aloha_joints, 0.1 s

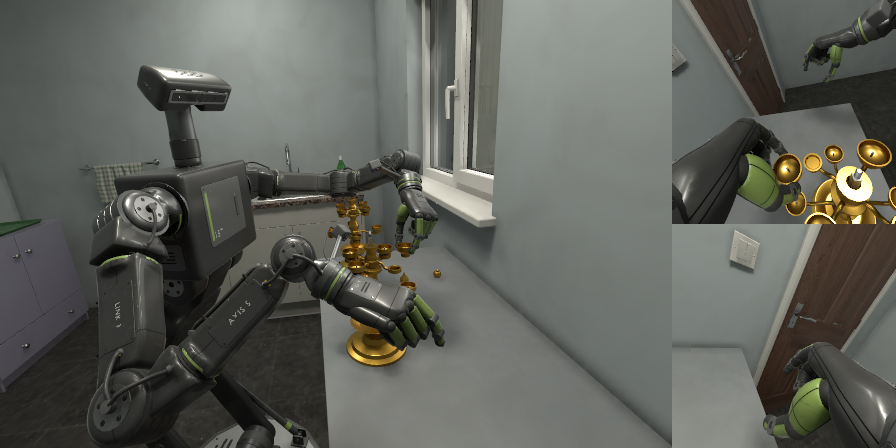R joints 29 40 -20 120 16 -79 59, 553 -262 251, 43 16 -89, 86 -38 35, 41, tips 15 8 124, 15 85 125, 6 43 74, -10 40 66, -22 39 60. L joints 78 30 -64 80 97 -71 0, 535 44 288, -27 -21 -94, -62 78 0, 23, tips 15 -20 124, 15 -70 125, 7 -45 62, -10 -43 56, -22 -42 51. Torso joints 455. Base. Camera 555 -708 572, -23 93 -28, 97 22 -8
[1.368, 0.528, -1.122, 1.400, 1.687, -1.242, 0.006, 0.24, 0.015, -0.020, 0.124, 0.015, -0.070, 0.125, 0.007, -0.045, 0.062, -0.010, -0.043, 0.056, -0.022, -0.042, 0.051, 0.507, 0.700, -0.344, 2.100, 0.281, -1.379, 1.035, 0.43, 0.015, 0.008, 0.124, 0.015, 0.085, 0.125, 0.006, 0.043, 0.074, -0.010, 0.040, 0.066, -0.022, 0.039, 0.060, 0.455, 0.000, 0.000, 0.000]

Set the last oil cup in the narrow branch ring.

[1.359, 0.526, -1.116, 1.406, 1.699, -1.245, -0.010, 0.08, 0.016, -0.033, 0.122, 0.017, -0.056, 0.122, 0.007, -0.045, 0.062, -0.010, -0.043, 0.056, -0.021, -0.041, 0.051, 0.507, 0.700, -0.345, 2.100, 0.281, -1.379, 1.035, 0.43, 0.015, 0.009, 0.124, 0.015, 0.086, 0.125, 0.006, 0.044, 0.074, -0.010, 0.040, 0.065, -0.021, 0.039, 0.060, 0.455, 0.000, 0.000, 0.000]
